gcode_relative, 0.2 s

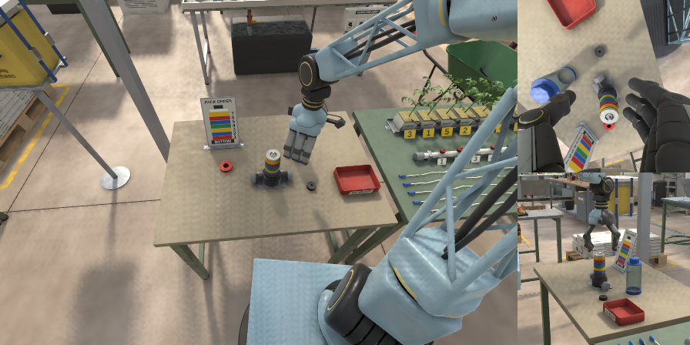R 547 100 237, -1 1 -100, -93 36 1, 89, tips 0 -62 176, 30 50 179, 0 50 178, -30 49 178. Camera 11 209 828, 58 4 -82, 7 -100 0

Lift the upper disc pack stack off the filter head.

G91 G1 X4.2 Y34.1 Z11.2 A-0.2 B0.4 C-3.6 S76.2
M100 (thumb) 0.0 5.0 0.1
M100 (index) 0.0 0.8 0.0
M100 (middle) 0.0 -4.4 0.0
M100 (ring) 0.0 -3.4 0.0
